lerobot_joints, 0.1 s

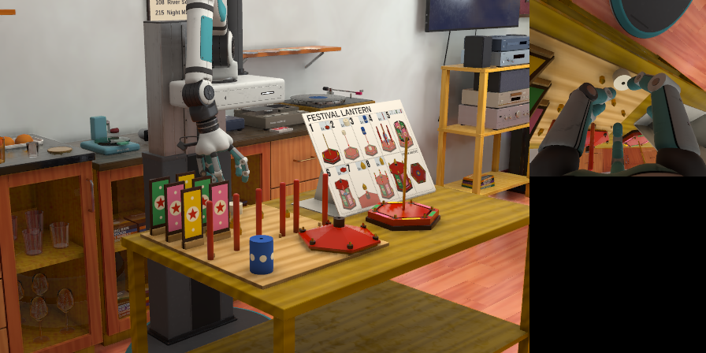R joints 44 33 129 34 27 -140, 370 -213 109, 12 24 -96, 43 86 27, 75, tips 0 -18 146, 35 -12 147, 35 48 147, -35 48 147, -27 -9 147. Torso joints 801. Base. Camera 1925 -1450 605, -73 65 -24, 67 75 0
{"j1.pos": 44.4, "j2.pos": 32.9, "j3.pos": 128.7, "j4.pos": 34.1, "j5.pos": 27.0, "j6.pos": -139.6, "grip.pos": 48, "thumb_x.pos": 0.0, "thumb_y.pos": -18.0, "thumb_z.pos": 146.4, "index_x.pos": 35.2, "index_y.pos": -11.8, "index_z.pos": 146.5, "middle_x.pos": 35.0, "middle_y.pos": 48.2, "middle_z.pos": 146.7, "ring_x.pos": -35.0, "ring_y.pos": 48.2, "ring_z.pos": 146.7, "little_x.pos": -27.2, "little_y.pos": -9.1, "little_z.pos": 146.7, "t1.pos": 801.4, "forward.pos": 0.0, "left.pos": 0.0, "turn_left.pos": 0.0}

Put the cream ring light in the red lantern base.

{"j1.pos": 45.9, "j2.pos": 36.4, "j3.pos": 128.2, "j4.pos": 36.3, "j5.pos": 24.4, "j6.pos": -143.4, "grip.pos": 48, "thumb_x.pos": 0.0, "thumb_y.pos": -17.4, "thumb_z.pos": 145.7, "index_x.pos": 34.9, "index_y.pos": -11.8, "index_z.pos": 146.4, "middle_x.pos": 35.5, "middle_y.pos": 48.7, "middle_z.pos": 146.5, "ring_x.pos": -35.5, "ring_y.pos": 48.7, "ring_z.pos": 146.5, "little_x.pos": -26.8, "little_y.pos": -9.1, "little_z.pos": 146.6, "t1.pos": 801.5, "forward.pos": -0.1, "left.pos": -0.2, "turn_left.pos": 0.0}
